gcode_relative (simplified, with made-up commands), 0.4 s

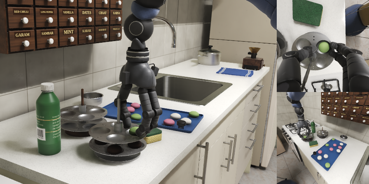R 570 -219 997, 0 0 -100, -77 64 0, 40, tips 0 -32 176, 15 31 178, -15 30 178. Camera 501 608 1307, 7 -96 -25, -100 -9 4

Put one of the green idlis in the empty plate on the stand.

G91 G1 X0.7 Y-0.4 Z15.6 A0.0 B0.0 C0.0 S42.0
M100 (thumb) 0.0 -0.9 0.0
M100 (middle) 0.0 1.0 0.0
